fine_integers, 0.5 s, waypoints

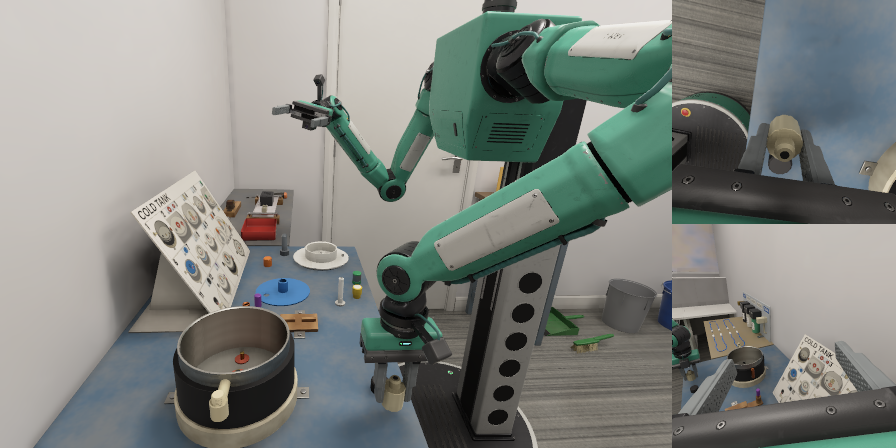R 535 -55 432, 44 89 -8, 88 -42 21, 110. L 342 504 46, 2 2 -100, 100 7 2, 33. Base. Camera 466 941 471, -5 -95 -32, -100 4 4
53548,-5473,43161,-15464,-12014,-16229,11000,34239,50369,4614,-21420,-22958,-494,3265,0,0,0

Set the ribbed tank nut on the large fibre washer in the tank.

53515,-5518,43163,-15452,-12006,-16244,11000,47269,48782,16723,-18494,-26632,-4880,2781,6,4,0
